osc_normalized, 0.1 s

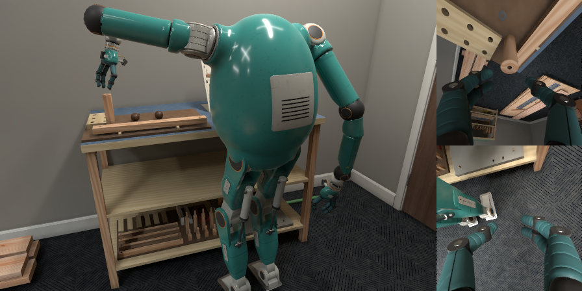R -99 -324 413, 30 13 -94, -24 -95 -21, 39, tips 0 -29 145, 12 28 147, -12 28 147. L 422 497 1013, -12 32 -94, -94 -33 1, 55, tips 0 36 146, 12 -35 147, -12 -35 147. Base. Camera -954 673 1237, 82 -43 -37, -47 -88 -1

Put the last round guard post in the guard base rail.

[0.000, 0.000, 0.000, 0.000, 0.000, 0.000, 0.37, 0.000, 0.000, 0.000, 0.000, 0.000, 0.000, 0.000, 0.000, 0.000, 0.001, 0.001, -0.020, 0.006, -0.003, 0.001, 0.13, 0.000, 0.000, 0.000, 0.000, 0.000, 0.000, 0.000, 0.000, 0.000, 0.000, 0.000, 0.000]
